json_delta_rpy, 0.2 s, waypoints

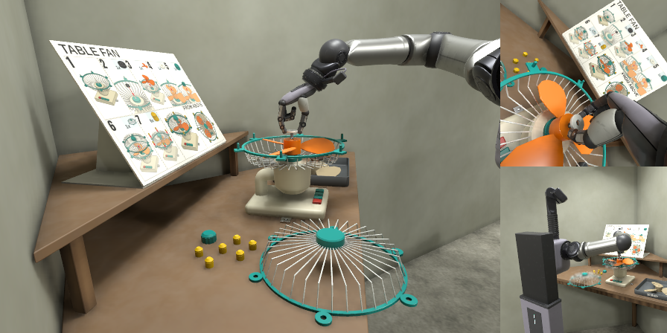R 485 -235 969, 3 1 -100, 96 26 3, 14, tips 12 21 105, 12 58 105, 5 37 57, -8 35 51. Base. Camera 349 541 1096, 30 -92 -27, -95 -30 -4

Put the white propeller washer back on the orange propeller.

{"arm": {"position": {"x": 0.1, "y": 0.3, "z": -2.9}, "rotation": {"roll": 0.0, "pitch": -0.1, "yaw": 0.0}, "grip": 0.00, "thumb": {"thumb_x": 0.2, "thumb_y": 4.4, "thumb_z": -0.9}, "index": {"index_x": 0.4, "index_y": -4.1, "index_z": -0.8}, "middle": {"middle_x": 0.0, "middle_y": 0.0, "middle_z": 0.2}, "ring": {"ring_x": 0.0, "ring_y": 0.0, "ring_z": 0.1}}, "base": {"forward": -0.1, "left": 0.1, "turn_left": 0.0}}
